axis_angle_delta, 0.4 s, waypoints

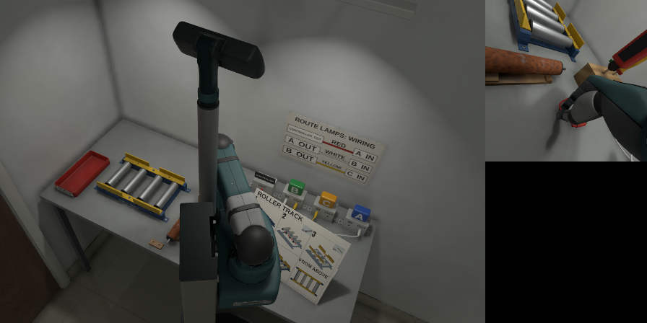R -52 396 16, -5 -5 -100, -15 99 -4, 0, tips 15 39 125, 16 52 126, 7 45 63. Base. Camera -94 -543 1473, 12 67 -73, 99 -10 7

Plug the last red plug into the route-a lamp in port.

position: -0.1 0.0 0.0; rotation: 0.08 0.93 -0.35 0.1; gripper: 0.0; thumb: 0.1 1.3 -0.4; index: 0.2 -1.4 -0.5; middle: 0.0 0.0 0.0
base: 0.0 0.0 0.0
